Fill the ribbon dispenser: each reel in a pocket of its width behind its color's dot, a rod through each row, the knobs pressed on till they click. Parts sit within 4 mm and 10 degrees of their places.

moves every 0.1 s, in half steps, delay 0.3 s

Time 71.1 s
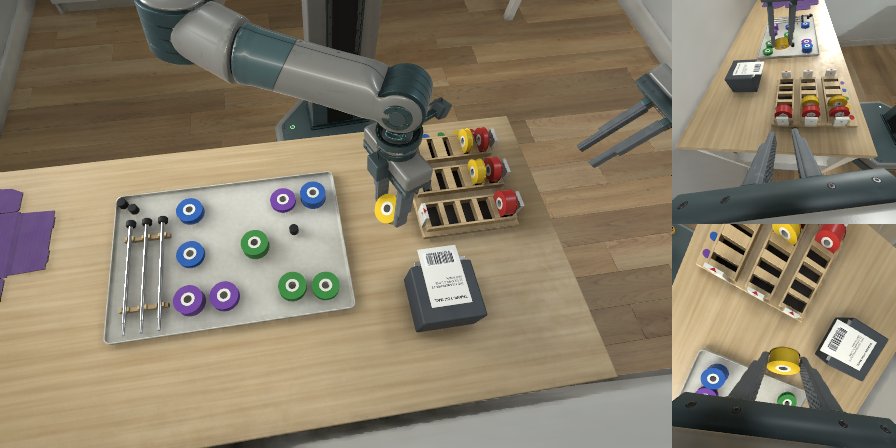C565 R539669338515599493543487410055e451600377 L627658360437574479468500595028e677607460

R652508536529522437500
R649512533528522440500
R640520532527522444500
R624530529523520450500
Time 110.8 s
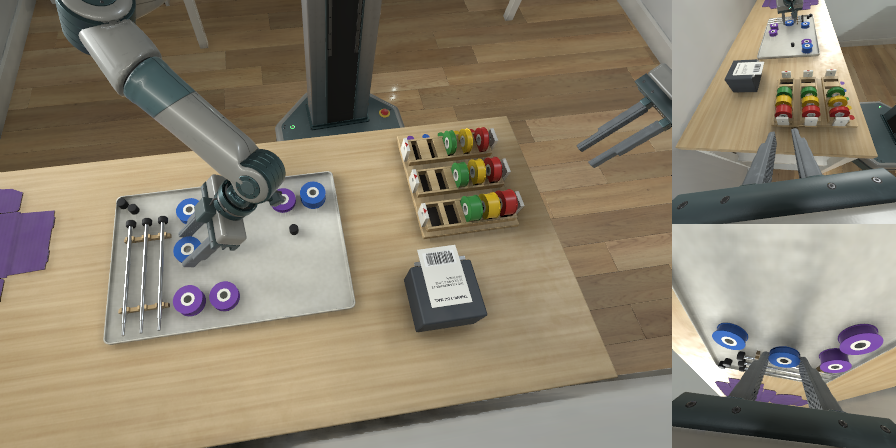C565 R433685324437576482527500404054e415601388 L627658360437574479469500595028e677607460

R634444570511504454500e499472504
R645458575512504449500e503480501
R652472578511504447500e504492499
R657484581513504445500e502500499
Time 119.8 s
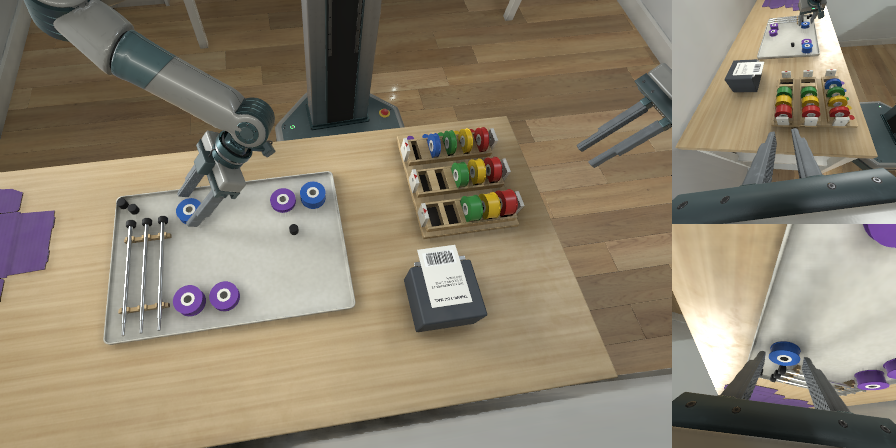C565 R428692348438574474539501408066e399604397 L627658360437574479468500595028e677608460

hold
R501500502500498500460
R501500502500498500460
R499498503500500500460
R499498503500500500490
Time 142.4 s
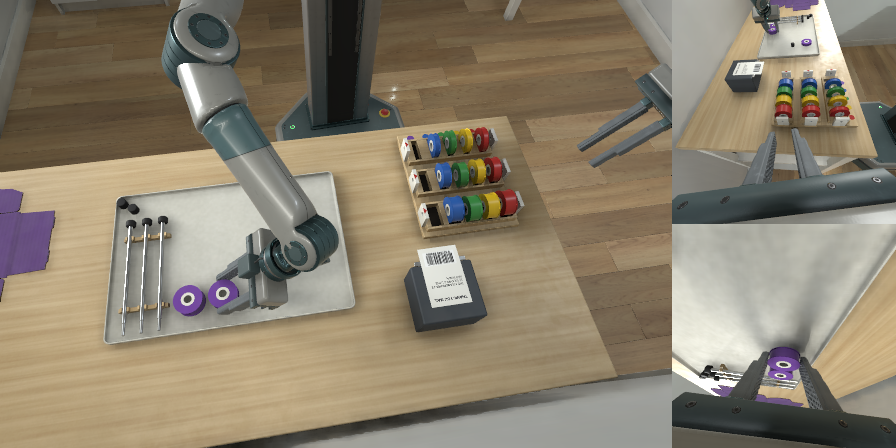C565 R452688302434575490515500401055e452609376 L627658360437574479469500595028e677608460

R615428574509502448500
R633444585509500442500
R644458592510500437500
R652472595510500433500
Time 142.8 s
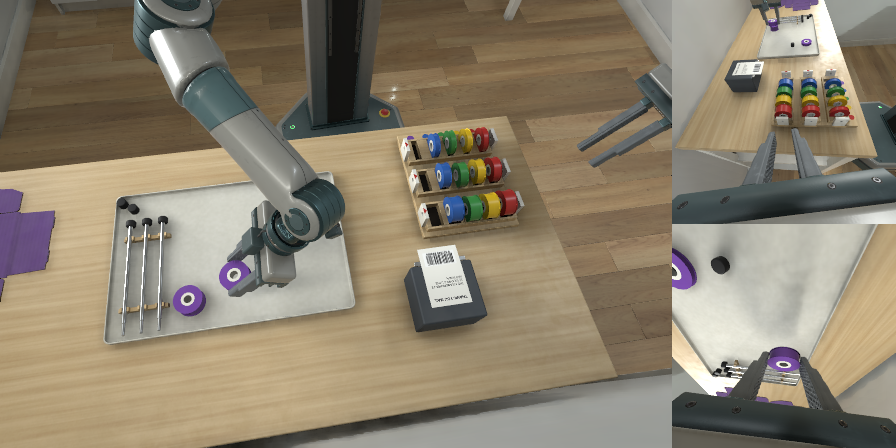C565 R465675309449586492514499401055e445597378 L627658360437574479469500595028e677608460

R655482598512500430500
R659488599512500430500
R659494599512500430500e456532509
R660496601512500430500
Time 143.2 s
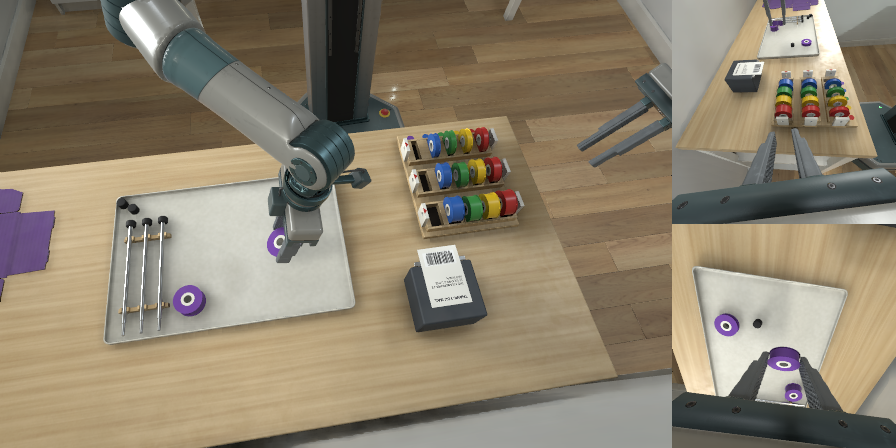C565 R485670322476597495515499401055e438594380 L627658360437574479469500595028e677608460

R660498601512500430500
R660502601511502428500
R659502599511502428500
R657506598511500428500
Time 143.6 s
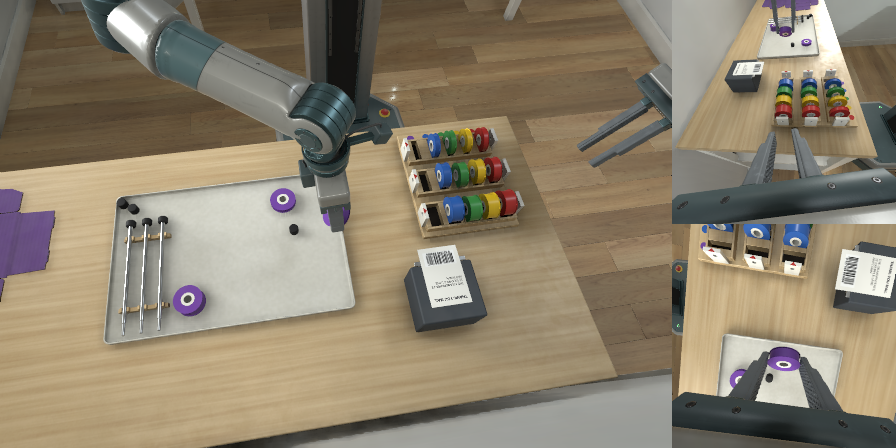C565 R510670337512599501515499401055e430597382 L627658360437574479469500595028e677608460

R654508597512500430500e491592503
R642518590511500435500
R625528579509500442500
R595542560506500456500
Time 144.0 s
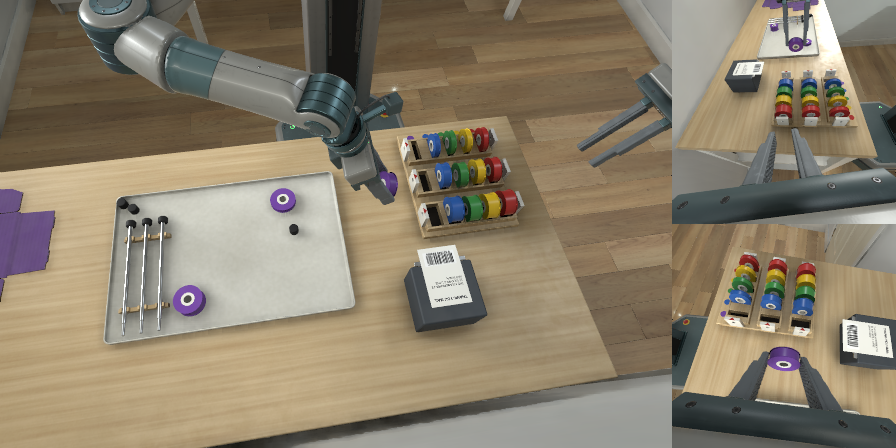C565 R538671354551586507514499401055e425611383 L627658360437574479469500595028e677608460

R567552540505500471500
R540550524
R522540514501500491500
R508524506
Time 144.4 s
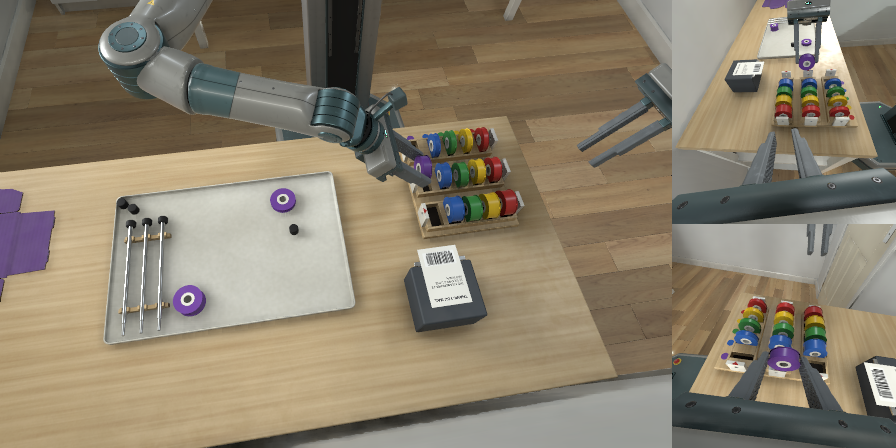C565 R555676364571570510514500401055e425625384 L627658360437574479469500595028e677608460

R501512504
hold
hold
hold
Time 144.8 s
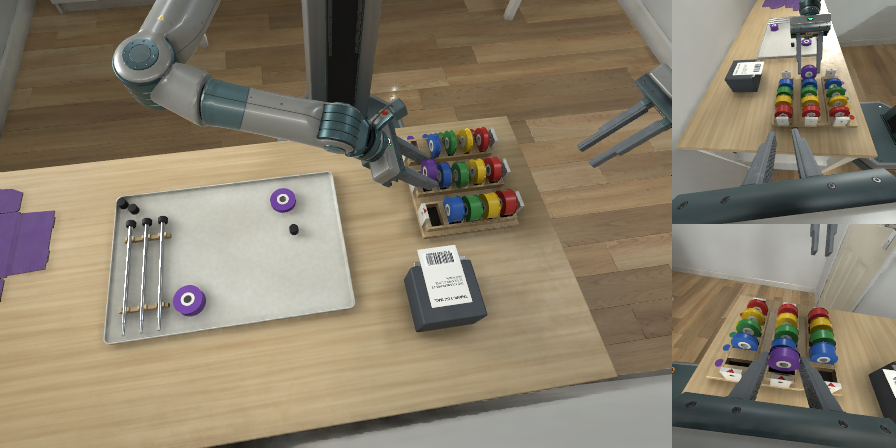C565 R558682366574567511515500401055e426630384 L627658360437574479469500595028e677608460

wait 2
R499502503
R499506503
R499510503
R498512501
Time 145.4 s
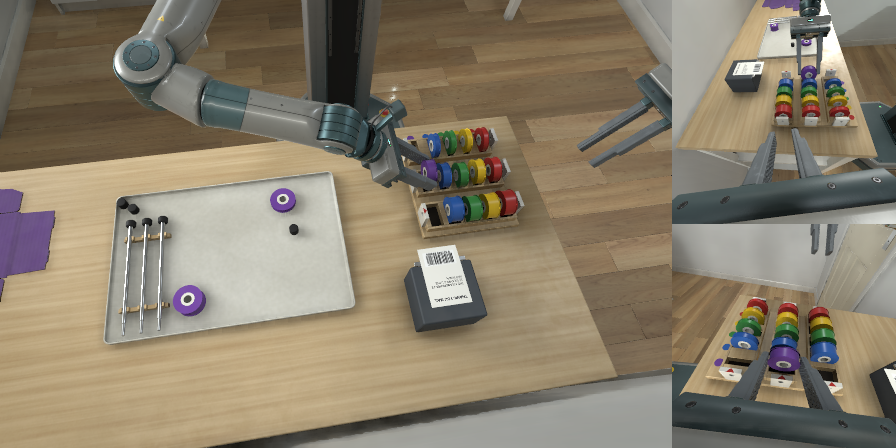C565 R558682366574567511514500401055e426630384 L627658360437574479468500595028e677608460

R498512501
R498514501
R498514501
R496514501
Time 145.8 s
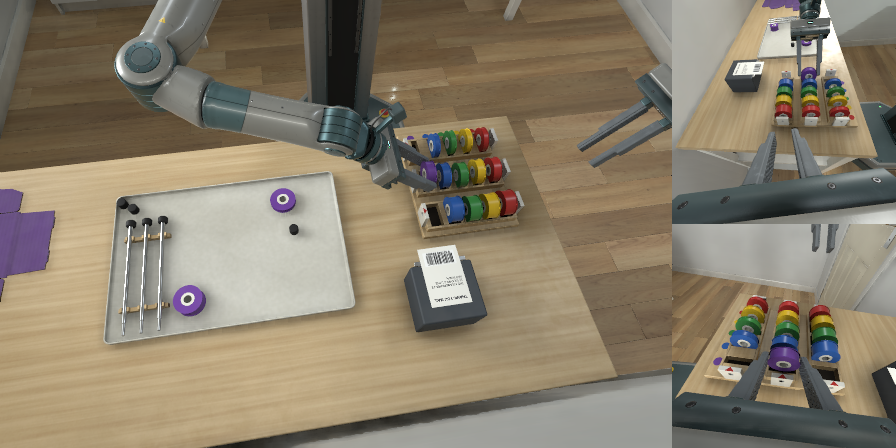C565 R558684366574567511515500401055e427631384 L627658360437574479468500595028e677608460

R497512503
R497510503
hold
R498502501500500500514
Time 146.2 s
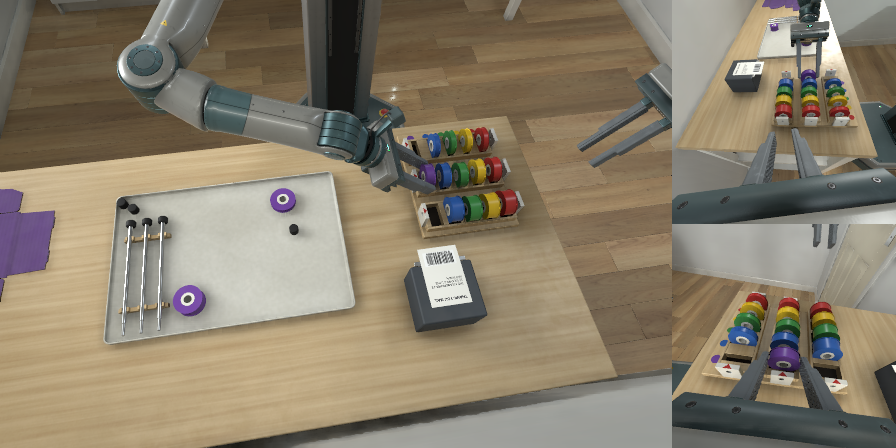C565 R558686366574567511515500401055e427632385 L627658360437574479469500595028e677608460

R498500501500500500511
hold
hold
R499498503
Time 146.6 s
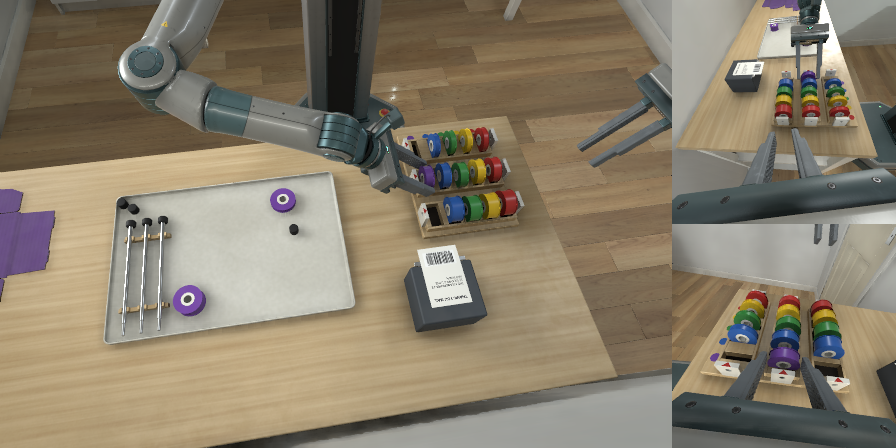C565 R558688366574567511514500401066e427633385 L627658360437574479469500595028e677608460

hold
hold
R499488503
R496474501
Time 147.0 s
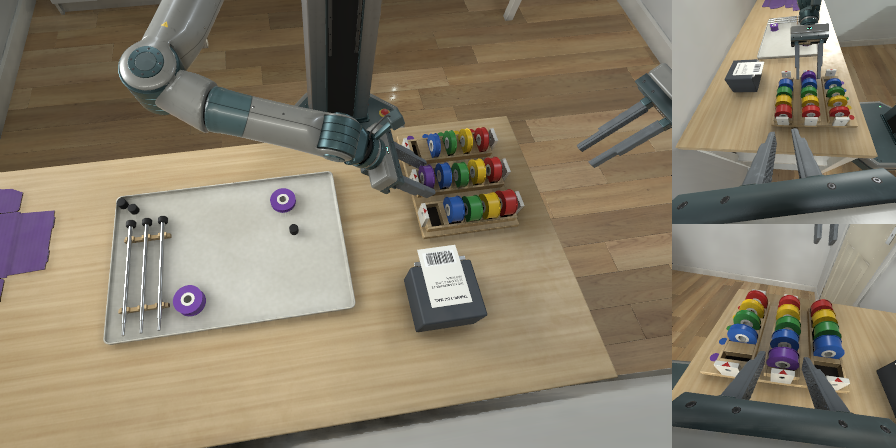C565 R558688366574567511514500401066e427633385 L627658360437574479469500595028e677608460

R490452497501500502500
R478436491500500506503
R451432475498500518500e489430493
R421440462495500529500
R391456443495500540500
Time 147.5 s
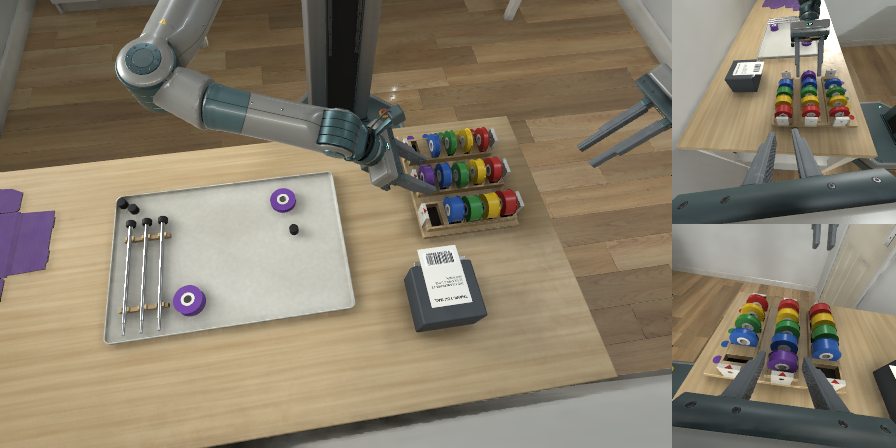C565 R557682365573567511514500401068e426630384 L627658360437574479469500595028e677608460

R368472432494500549500
R352484422493500553500
R345490421492500556500
R343492419493500558500e506430498
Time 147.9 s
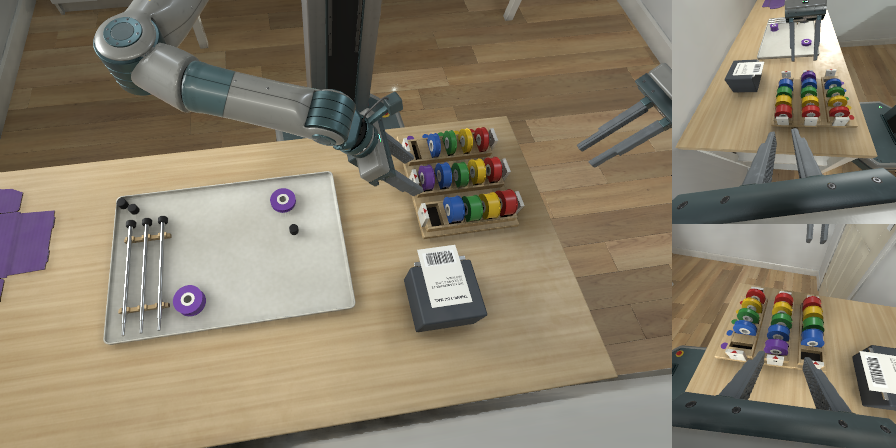C565 R545675359562578509514500401069e424620384 L627658360437574479469500595028e677608460

R341494420493500558500e515432495
R340494418491500560500
R340494418491500560500
R340496418491500560500
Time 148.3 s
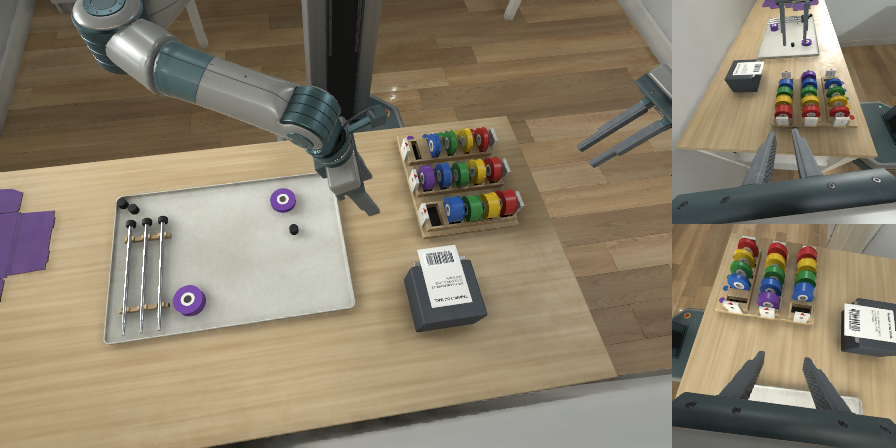C565 R518674344533594505514500401069e422606384 L627658360437574479468500595028e677608460

R340498418491500560500
R338500417491500560500
R338502419491500558500
R340502418491500558500
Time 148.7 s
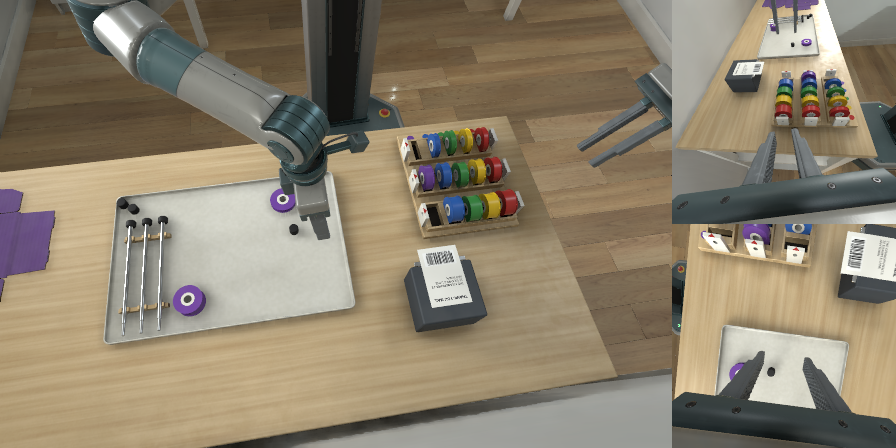C565 R494673331503600501514500401069e425599384 L627658360437574479468500595028e677608460

R340504418491500558500
R342508417491500560500e557504482
R345512419491500560500
R350520423490500556500
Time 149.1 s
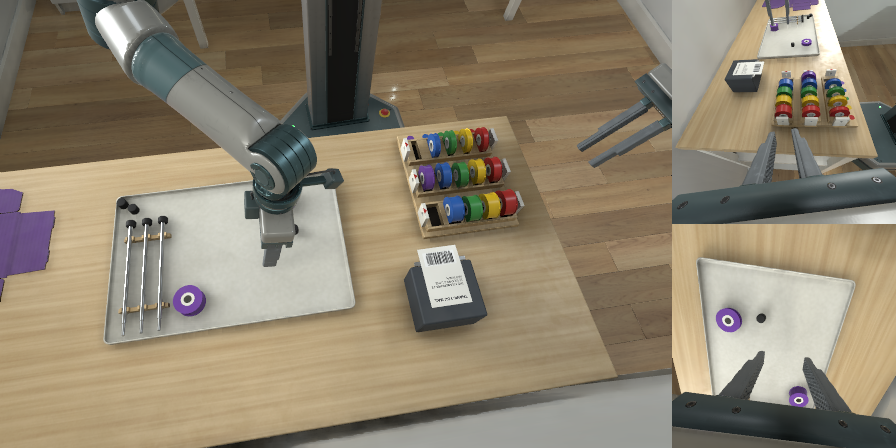C565 R469674317473596496514500401069e429597382 L627658360437574479468500595028e677607460

R363528429491498552500
R387540444494498542500
R417546457495498534500
R451544475
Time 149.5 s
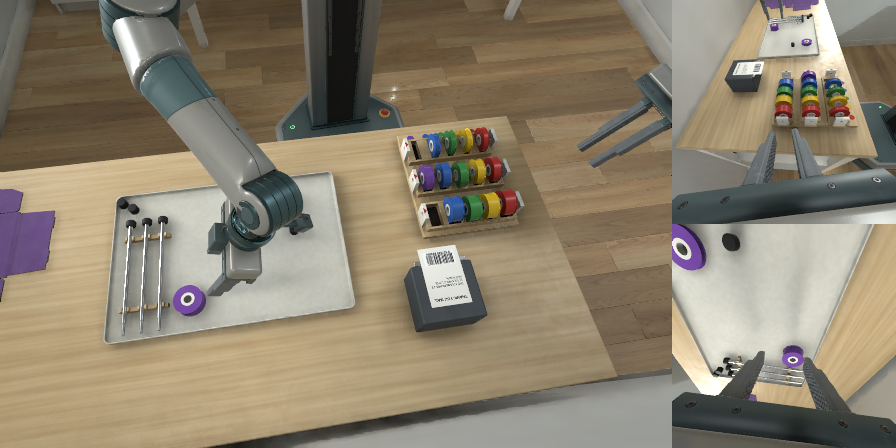C565 R446677305445583493513500401069e437600380 L627658360437574479468501595028e677608460

R475536488
R490524497
hold
hold
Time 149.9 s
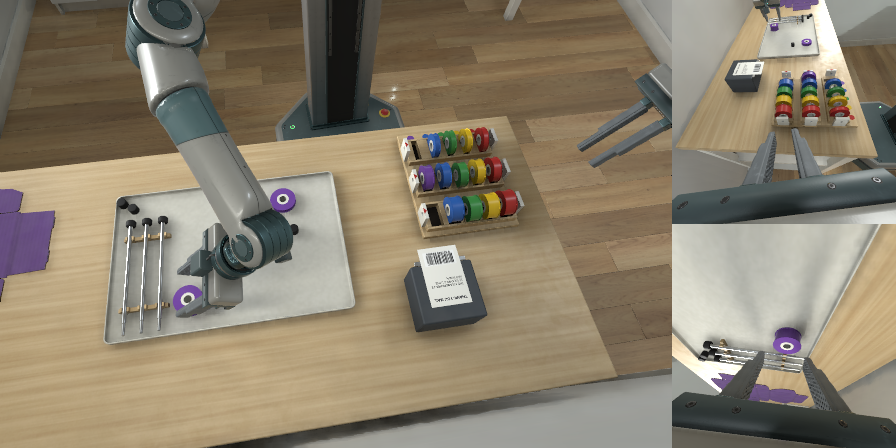C565 R436683299435575492513501401069e442606378 L627658360437574479468500595028e677608460

hold
hold
hold
R497506503
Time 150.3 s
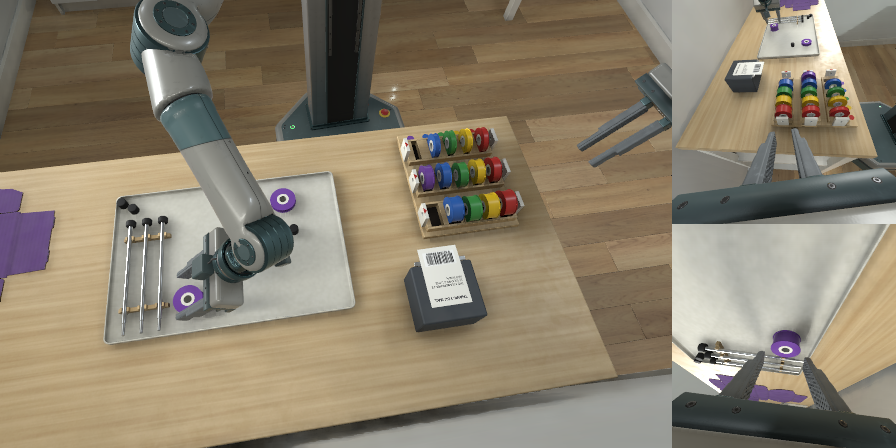C565 R435685299434574491514500401069e443608378 L627658360437574479468500595028e677608460

R496516501
R496532501
R498542501
R499542503
R499534503498498501500
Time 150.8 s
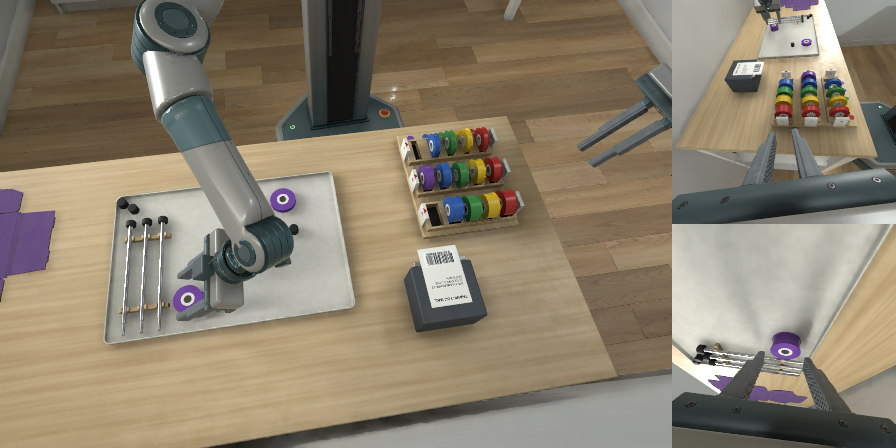C565 R435688299434574491514500401069e443609378 L627658360437574479468500595028e677608460

R499520503
hold
R499502503500500500500
hold
